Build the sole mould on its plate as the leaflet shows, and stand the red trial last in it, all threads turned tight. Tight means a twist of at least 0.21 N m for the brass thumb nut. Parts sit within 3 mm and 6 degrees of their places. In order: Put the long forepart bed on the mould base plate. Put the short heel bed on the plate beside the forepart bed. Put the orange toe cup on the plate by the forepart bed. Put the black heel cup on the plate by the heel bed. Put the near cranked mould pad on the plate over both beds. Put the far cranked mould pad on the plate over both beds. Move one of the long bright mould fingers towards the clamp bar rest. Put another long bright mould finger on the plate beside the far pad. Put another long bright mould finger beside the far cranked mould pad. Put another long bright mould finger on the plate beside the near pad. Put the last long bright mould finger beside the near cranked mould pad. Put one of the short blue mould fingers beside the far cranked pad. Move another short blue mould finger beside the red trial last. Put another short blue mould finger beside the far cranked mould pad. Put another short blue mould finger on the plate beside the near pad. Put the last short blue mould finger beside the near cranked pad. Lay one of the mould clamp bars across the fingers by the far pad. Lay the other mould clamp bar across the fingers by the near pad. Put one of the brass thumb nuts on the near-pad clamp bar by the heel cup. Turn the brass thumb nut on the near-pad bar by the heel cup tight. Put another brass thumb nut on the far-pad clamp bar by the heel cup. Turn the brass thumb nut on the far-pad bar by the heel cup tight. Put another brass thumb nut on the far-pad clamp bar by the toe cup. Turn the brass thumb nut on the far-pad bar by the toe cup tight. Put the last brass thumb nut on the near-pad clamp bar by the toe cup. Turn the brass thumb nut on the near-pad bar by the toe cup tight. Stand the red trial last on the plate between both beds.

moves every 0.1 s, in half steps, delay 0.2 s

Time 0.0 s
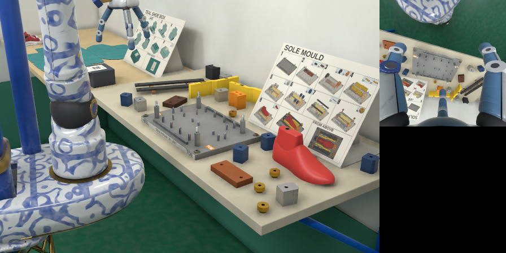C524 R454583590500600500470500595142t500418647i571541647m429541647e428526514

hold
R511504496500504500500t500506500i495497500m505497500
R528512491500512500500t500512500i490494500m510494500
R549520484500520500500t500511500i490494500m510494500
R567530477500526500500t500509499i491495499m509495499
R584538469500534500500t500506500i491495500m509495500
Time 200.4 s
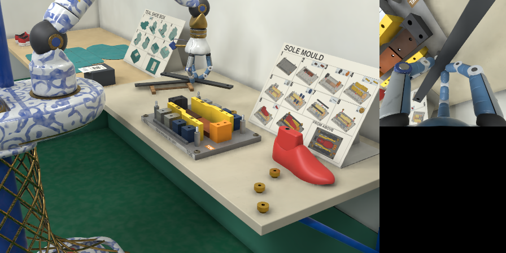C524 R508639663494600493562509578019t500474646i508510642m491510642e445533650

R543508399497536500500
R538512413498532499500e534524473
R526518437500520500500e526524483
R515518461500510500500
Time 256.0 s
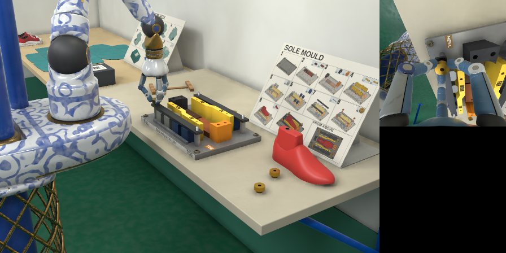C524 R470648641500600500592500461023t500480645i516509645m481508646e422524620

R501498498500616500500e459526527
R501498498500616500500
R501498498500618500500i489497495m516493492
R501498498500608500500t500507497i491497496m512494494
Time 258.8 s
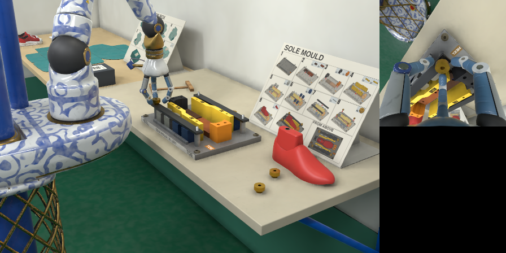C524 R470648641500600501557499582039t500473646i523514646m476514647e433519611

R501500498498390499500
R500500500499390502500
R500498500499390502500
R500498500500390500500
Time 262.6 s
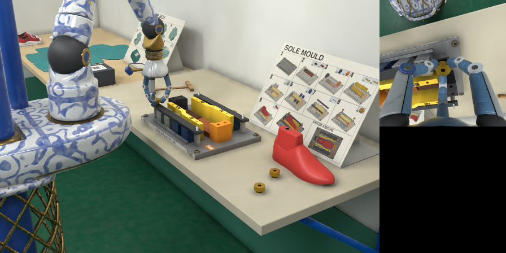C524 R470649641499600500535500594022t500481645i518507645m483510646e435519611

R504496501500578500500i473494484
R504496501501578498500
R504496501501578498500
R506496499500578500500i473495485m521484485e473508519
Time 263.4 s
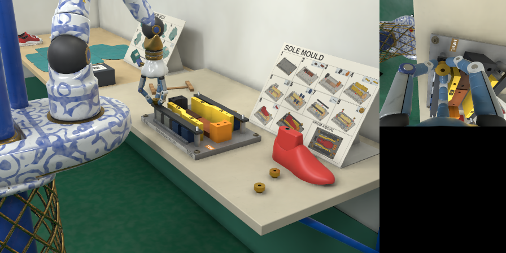C524 R470649641500600500600500503022t500481645i518504645m485512645e425522618

Ri470504485m517476484
Rt501517491m517474484
R504496498500502497500t501517491i470506486m516474484
hold
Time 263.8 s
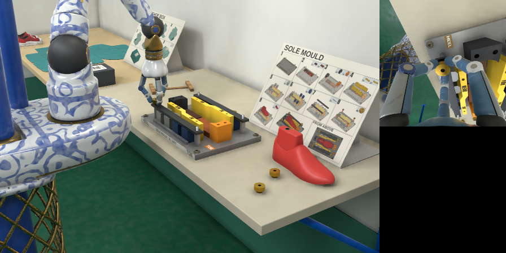C524 R470649641500600500597500477022t500481645i518502645m486514645e424523619

R504496498500502500500t501517491i469507486m516472484
hold
Rt501517491i469508485m515471483
Rt501513494i476504490m515479488
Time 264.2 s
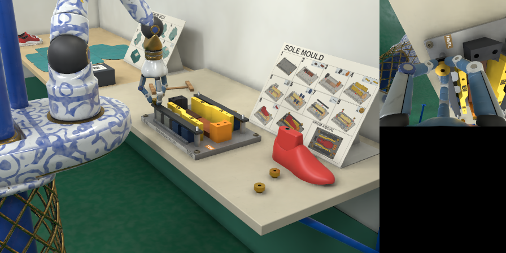C524 R470649641500600500597500477022t500481645i518502645m485513646e423523619

Rt500505498i493500497m505493497
R504496498t500499500i501500500m500501500
R504496498t500499500i501501500m499501500
Rt500499500i501502500m498501500
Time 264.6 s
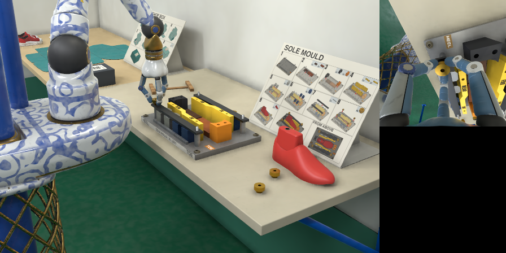C524 R470649641500600500597500476024t500480646i519502645m485513646e423523619

Rt500499499i501502500m498501500
Rt500498499i503503500m496502500
Rt500498499
Ri502502500
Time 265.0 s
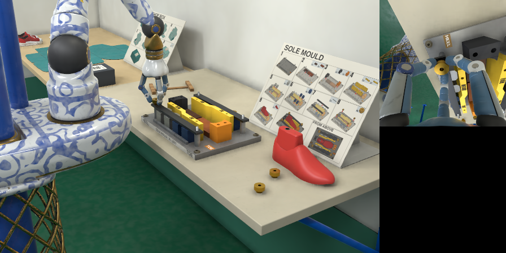C524 R470649641501600500597499476029t500476646i521503645m483515646e423523619

hold
Ri501504500m498499500
Rt500499501i501506501m497498500
Rt500498501i501506501
Rt500498501i500505501
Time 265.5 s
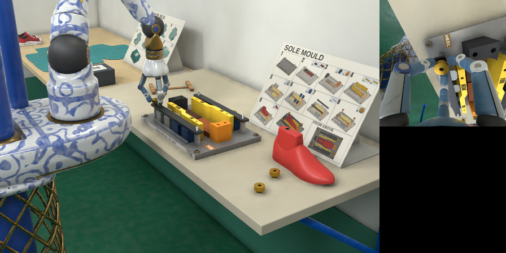C524 R470649641501600500597499476035t500475645i524507645m479516646e423523619

hold
R500496500m499500501
R506482499
R516464502500498500500t500498500i502501500m498500500
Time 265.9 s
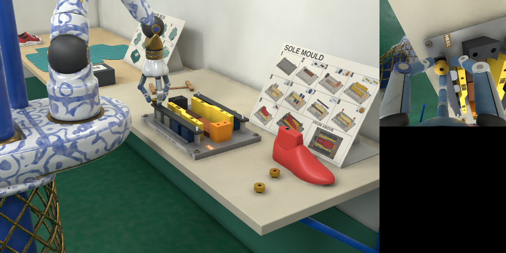C524 R470649641501600500597499476038t500473646i524513646m477514646e423523619

R535456507500482500500
R557460511500464500500
R583466516500444500500
R598476517498430499500
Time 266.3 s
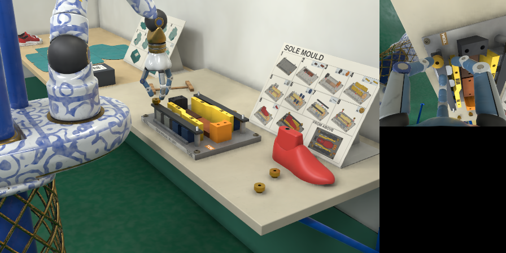C524 R476641642500600500599500486041t500471646i525514646m475514646e426520615

R595486518498430499500e561524512
R583492516500438500500e554526512
R567496511501452498500
R552498508501462498500
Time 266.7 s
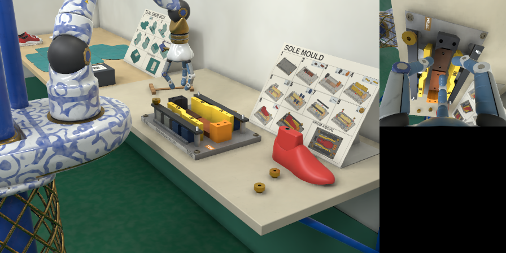C524 R496636646500600499594500535042t500471646i525514646m475514646e439525618

R548500509501464498500
R557502511500460500500
R575506515500448500500
R589514516501434498500
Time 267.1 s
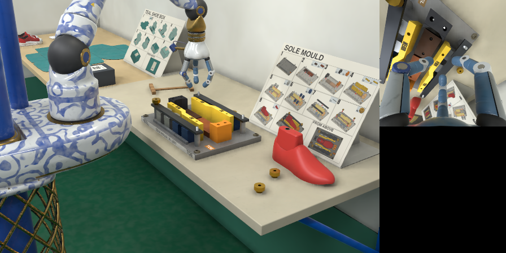C524 R508636648500600500578500562042t500471646i525514646m475514646e449530619

R595528518501426498500
R591542517501426498500
R573554513503432500500
R551562509503442500500
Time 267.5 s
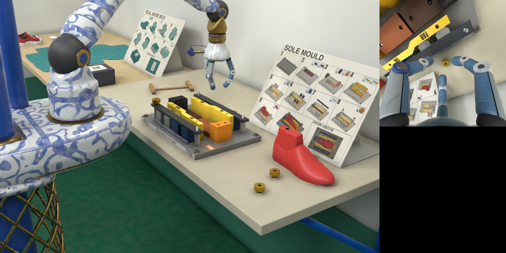C524 R528641652500600499538501593042t500471646i525514646m475514646e466543619

R526558505501460498500
R510546503501478498500
R503524502501490498500
R500508500
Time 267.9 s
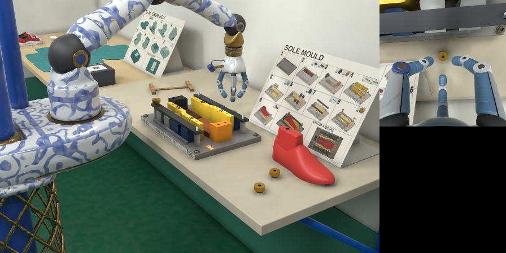C524 R538653654499600499500501600042t500471646i525514646m475514646e475554618

R499500502501500498500
hold
R500502500e495502506
R498516499
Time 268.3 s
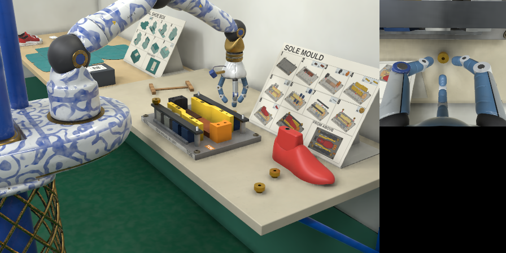C524 R538655654500600500498500600042t500471646i525514646m475514646e475555619

R496532502
R497540500501502498500
R498538499t500502500i498499500m502499500
R498528499t500507500i493497500m507496500
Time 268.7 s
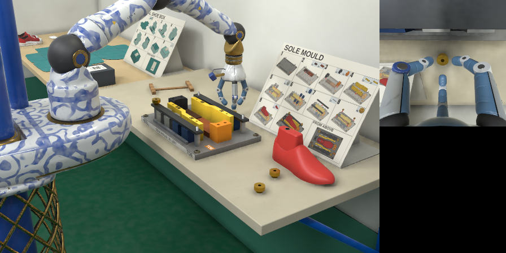C524 R537660654500600500498500600042t500471646i525514646m475514646e475558620

R500520500t500511500i490495500m510495500
R500510500t500511500i490495500m510494500
Rt500500499i499499499m501499499
Rt500501498i496497497m504497497
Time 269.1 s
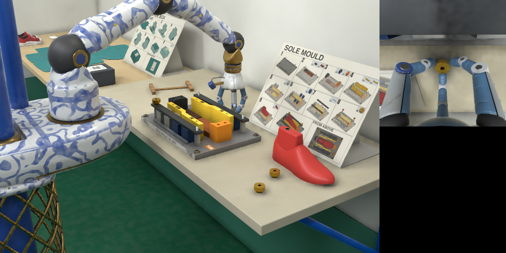C524 R537666654501600500498500600027t500479646i519511647m481511647e476560621

Rt500505496i491495494m509495494
R500496500t500508496i489494494m511494494
R500480500t500509497i489494495m511495495
R499462502500496500500m511495495
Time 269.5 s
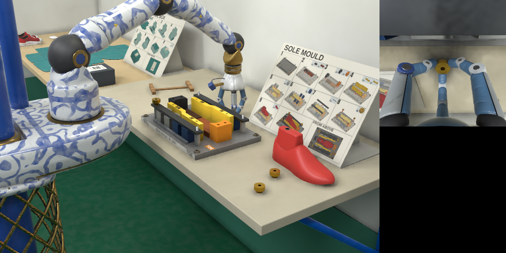C524 R537666654501600501499499600024t500479645i518510645m483509645e476560621

R496446502500476500500i489494495
R494438501500452500500t500509496i487493494m512494494
R489434501499428502500t500510496i486492493m513493494
R484432505499412502500
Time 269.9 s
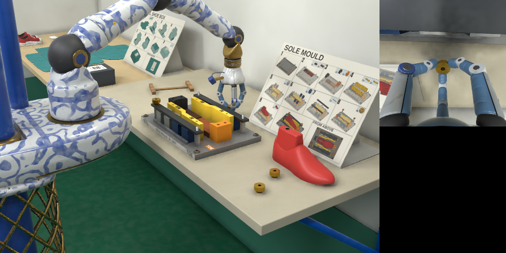C524 R537657654501600501486499599024t500480645i518510645m483509645e474553618

R478436506500408500500
R472444506500412500500e482458484
R467456510500420500500
R463468512498426499500
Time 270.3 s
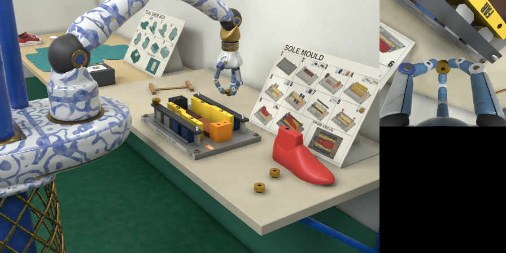C524 R533643655500600501429499570023t500480645i517510645m483509645e472543613

R462478513500436500500
R463488512499442502500
R467494510499452502500
R470498510500458500500
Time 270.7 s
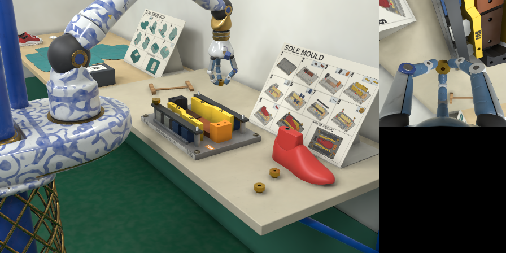C524 R525637658500600501403500523023t500480645i517510645m483509645e469537611

R467500510500452500500
R457502513499440502500
R453504515500432500500
R453508515500432500500
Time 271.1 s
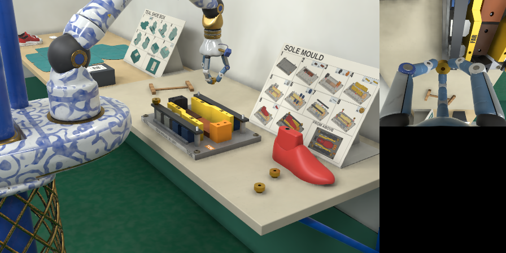C524 R517637660500600500401500485023t500480645i517510645m483509645e467535609

R461514511500452500500
R473518509502472501500
R485512503502488501500
hold
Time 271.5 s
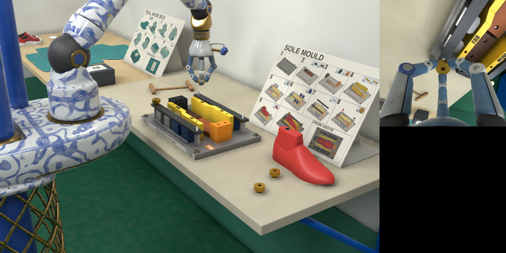C524 R508639663500600500416500445023t500480645i517510645m483509645e466533609

hold
hold
R502510501
R502522501497500500500
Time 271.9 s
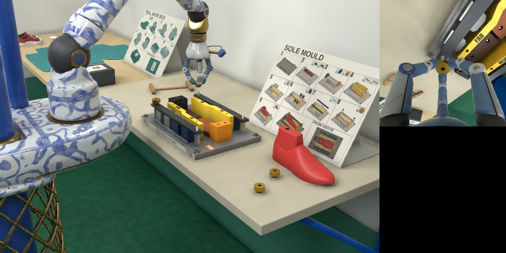C524 R507640664499600501418500443023t500480645i517510645m483509645e466533609

R502524501
R500520500
R498518499
R500516500501500498500e498506509
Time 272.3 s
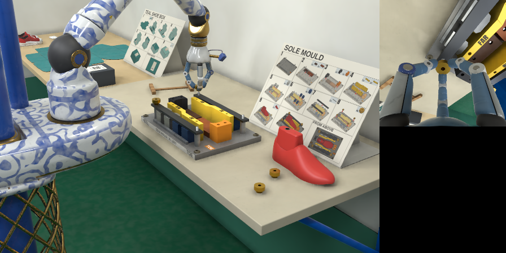C524 R507645664499600499418499443023t500480645i517510645m483509645e467536611

R500510500e495502506
hold
hold
R500502500499550502500
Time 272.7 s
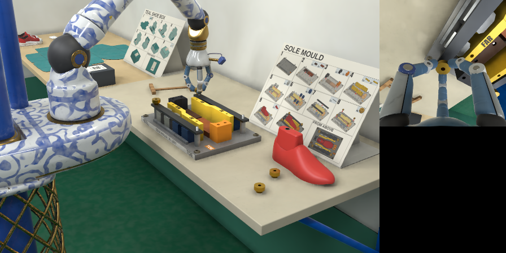C524 R507647664500600500418500443023t500481645i517510645m483509645e467537612

R500502500499600502500
R500502500500616500500
R498502499500618500500
R498502499499618502500e471504528
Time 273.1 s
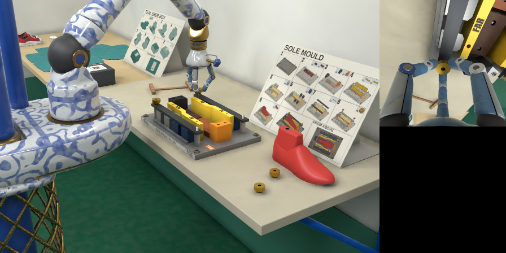C524 R507647664499600500400499498023t500481645i518510645m484509645e464537615

R500502500499618502500
R498502499499618502500t500510495m513494494
R498502499499618502500
R497502500497620500500
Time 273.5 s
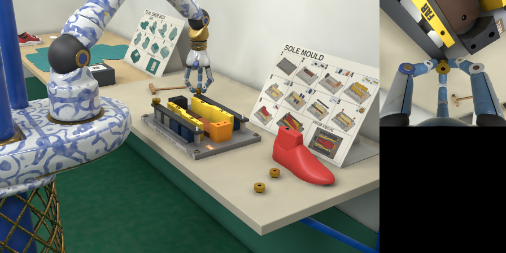C524 R507647664499600500436499577023t500480645i518509645m484509645e458537620

R497502500498620499500e471510528
R499502502500618500500
R499502502500618500500
R499502502500620500500e472514526
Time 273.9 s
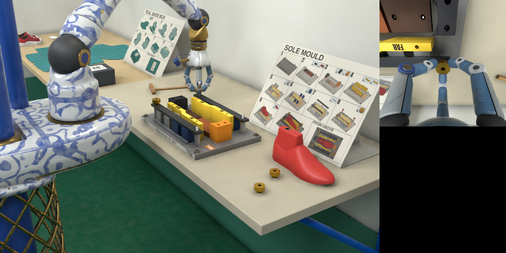C524 R507647663500600500520500598023t500480645i518509645m484509645e452539625

R499502502500618500500
R498502503500618500500
R498502503502618501500
R498502503500618500500e475522526
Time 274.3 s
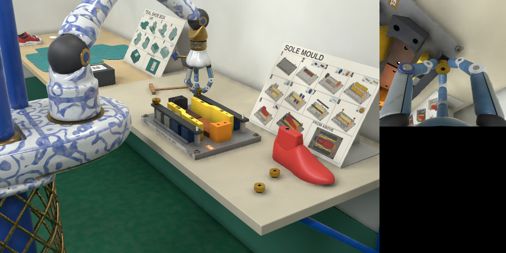C524 R507647663500600500589500545023t500480645i517509645m483509645e447542630

R500502503499618502500
R500502503500618500500
R500502503500618500500e476524522
R500502503500618500500
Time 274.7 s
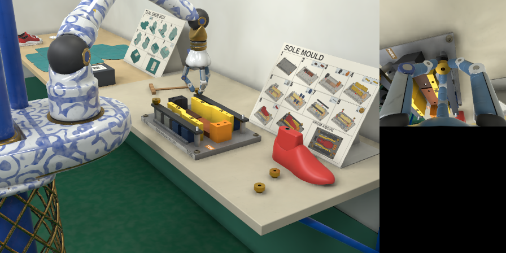C524 R507647663500600500591500458023t500480645i517510645m483509645e442546634

R500504503500618500500
R500502503500618500500
R500502503500618500500e481530521
R500504503500618500500
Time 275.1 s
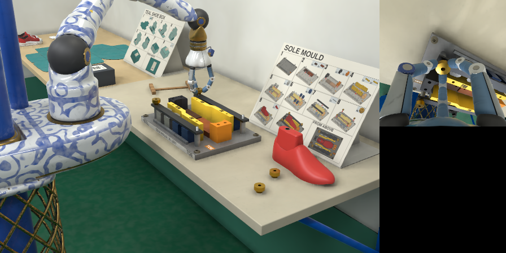C524 R507647664500600500524500403023t500481645i517510645m483510645e438551638

R500504500500610500500t500508497i489494495m510494495
R500502500500570500500t500502499i496498499m503498499
Rt500499500i500501500m499500500
Rt500499500i501501500m499501500
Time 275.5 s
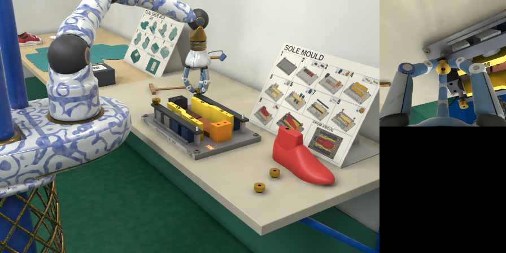C524 R507647664500600500453500412024t500480645i518510646m484510645e435555641

Rt500498500i501501500m498501500
Rt500498500i501501500m498501500
Rt500497500i502501500m497502500
Rt500498500m498501500
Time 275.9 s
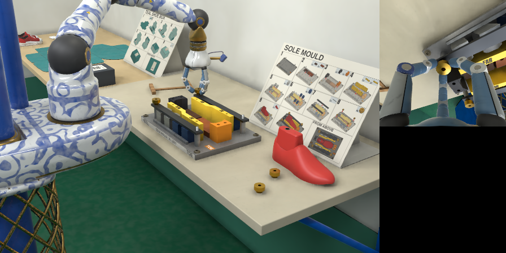C524 R507648664500600500452500412030t500477645i520512646m481512646e435555641

R500500500t500498500i502501500m497501500
Rt500498501m497501501
R500500500500492500500t500497501i502501501
R500500500500452500500m498501501
R501498498500408500500e509486492
R500498500500388500500i501501500
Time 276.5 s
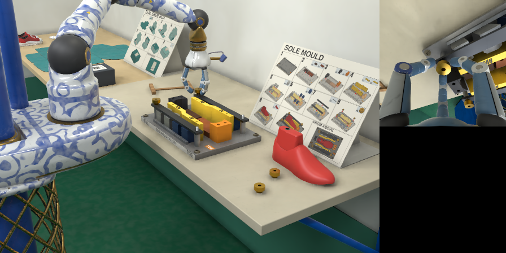C524 R507648664500600500459500409036t500474646i523513646m477513646e435554641

R500498500500382500500t500499500
R500500500500384500500
R500500500500382500500
R500498500502384501500e518480483
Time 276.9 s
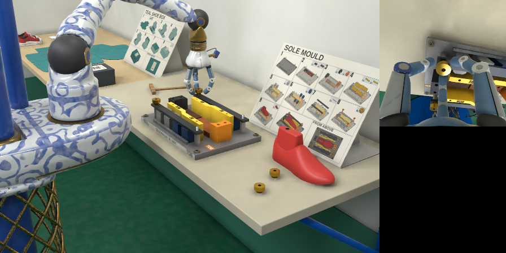C524 R507648664500600499541500409038t500473646i524514647m477513647e439550638

R501498498502382501500
R501498498501384498500
R500498500501386498500
R498500499500382500500
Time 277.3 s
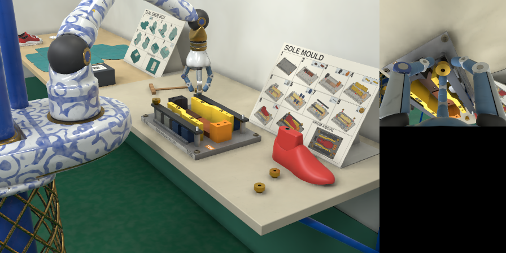C524 R507648664500600500597500475039t500473646i524514647m477513647e443545633

R500500500500384500500e522486482
R500498500500382500500
R500498500500384500500
R501500498500386500500
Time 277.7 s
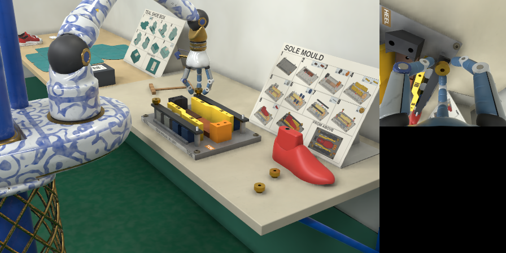C524 R507648664500600500579500561039t500473646i524514647m477513647e448541629

R501498498500384500500e523492480
R500498500499384502500
R500498500500384500500
R501500498502386501500
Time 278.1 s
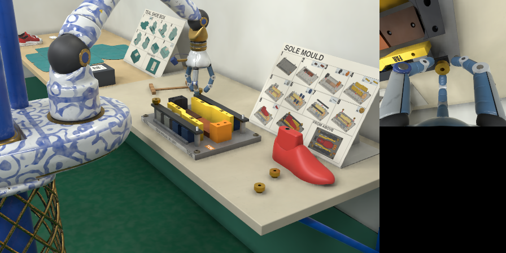C524 R507648664500600500502500600039t500473646i524514647m477513647e454539624

R500500500500384500500
R500500500500384500500e522496482
R498498499502384501500
R498498499502382501500
